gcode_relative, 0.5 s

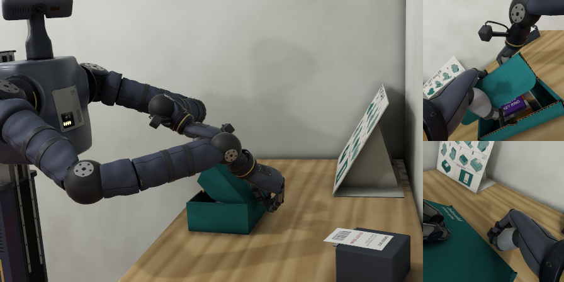R 664 -33 62, -18 44 -88, 93 38 0, 0, tips 12 42 123, 22 49 125, 4 51 125, -13 51 122, -27 53 109. L 538 8 135, 30 -2 -95, -95 5 -30, 80, tips 15 -5 125, 21 -100 124, 4 -100 125, -13 -98 121, -27 -95 107. Base. Camera 943 -1356 510, -29 93 -21, 96 28 -6

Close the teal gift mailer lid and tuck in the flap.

T1 G91 G1 X-3.3 Y1.0 Z0.7 A0.0 B0.0 C0.5 S0.0
T2 G91 G1 X-26.3 Y0.7 Z21.4 A0.7 B9.2 C0.3 S82.6
T2 M100 (thumb) 0.1 3.9 0.3
T2 M100 (index) 0.1 -3.9 0.6
T2 M100 (middle) -0.1 -4.7 0.0
T2 M100 (ring) -0.1 -4.9 0.4
T2 M100 (little) -0.5 -2.9 -1.4
